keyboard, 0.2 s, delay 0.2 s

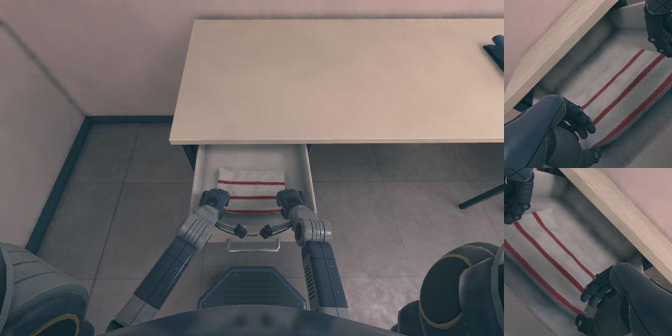R 102 734 267, 0 99 10, -20 -10 98, 18, tips 15 30 124, 21 63 125, 4 63 125, -13 64 122, -28 65 109. L -96 733 268, 0 99 10, -19 10 -98, 18, tips 15 -30 124, 21 -63 125, 4 -63 125, -13 -64 122, -28 -66 109. Base. Head 0 60. Camera 1450, 0 87 50, 100 0 0

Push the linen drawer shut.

R> r1 L> r2
